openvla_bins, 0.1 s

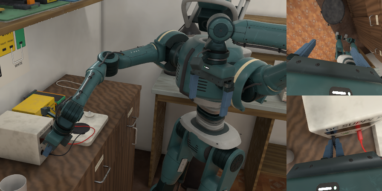R -343 200 1074, -53 71 46, 22 -41 88, 10. L 178 19 832, -6 90 43, -55 -39 74, 110. Base. Camera 713, 6 -90 -43

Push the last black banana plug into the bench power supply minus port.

128 128 128 128 129 128 55 128 128 128 128 128 128 255 128 128 128
